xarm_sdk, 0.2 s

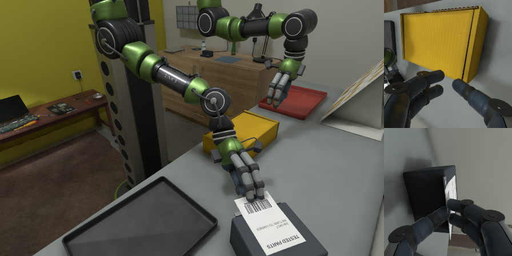R 664 -246 80, 84 -50 -21, 19 -11 98, 0, tips 0 -6 144, 12 6 145, -12 6 146. L 543 103 129, -2 -57 -82, 3 82 -58, 11, tips 0 15 146, 12 -13 146, -12 -13 146. Base. Camera 794 -556 435, -59 62 -52, 74 68 -3
right.set_servo_cartesian([664.4, -245.9, 79.8, 102.4, 0.2, 58.9])
right.set_gripper_position(0)
right.move_thumb(0.0, -5.7, 143.9)
right.move_index(11.5, 6.2, 145.5)
right.move_middle(-11.5, 6.1, 146.2)
left.set_servo_cartesian([542.7, 102.9, 129.4, -144.9, 0.0, 178.2])
left.set_gripper_position(73)
left.move_thumb(0.0, 14.6, 145.7)
left.move_index(11.5, -13.4, 146.4)
left.move_middle(-11.5, -13.1, 146.4)
base.move(0.0, 0.0, 0.0)

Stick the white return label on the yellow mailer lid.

right.set_servo_cartesian([656.0, -241.1, 92.0, 102.5, 0.2, 58.9])
right.move_thumb(0.0, 15.1, 130.8)
right.move_index(11.5, -10.4, 137.1)
right.move_middle(-11.5, -13.6, 135.7)
left.set_servo_cartesian([542.6, 103.0, 129.4, -144.9, 0.0, 178.2])
left.set_gripper_position(76)
left.move_thumb(0.0, 15.0, 145.0)
left.move_index(11.5, -13.7, 146.9)
left.move_middle(-11.5, -13.8, 146.4)
